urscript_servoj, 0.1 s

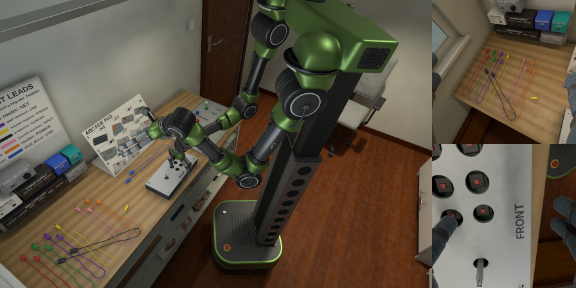R joints -26 2 75 -30 -61 -113, 456 -76 70, -12 7 -99, -86 49 13, 100, tips 0 -59 146, 12 58 147, -12 57 147. L joints 0 8 133 34 -98 69, 597 166 522, 85 5 -53, -16 -93 -34, 126, tips 0 75 145, 12 -75 147, -12 -74 146. Torso joints 825. Base. Camera 372 811 1184, -8 -69 -72, -100 4 7
servoj([-0.4518, 0.0379, 1.3112, -0.5277, -1.0707, -1.9748]) # right
rq_move(53) # right
set_thumb([0.000, -0.059, 0.146]) # right
set_index([0.012, 0.058, 0.147]) # right
set_middle([-0.012, 0.057, 0.147]) # right
servoj([-0.0008, 0.1453, 2.3188, 0.5991, -1.7081, 1.2011]) # left
rq_move(0) # left
set_thumb([0.000, 0.075, 0.145]) # left
set_index([0.012, -0.075, 0.147]) # left
set_middle([-0.012, -0.074, 0.146]) # left
set_torso([0.825])
set_base([0.000, 0.000, 0.0000])

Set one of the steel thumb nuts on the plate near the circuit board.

servoj([-0.4491, 0.0368, 1.3232, -0.5208, -1.0807, -1.9863]) # right
set_middle([-0.012, 0.058, 0.147]) # right
servoj([-0.0009, 0.1454, 2.3166, 0.5989, -1.7069, 1.2002]) # left
set_index([0.012, -0.074, 0.147]) # left
set_base([0.000, 0.000, -0.0003])
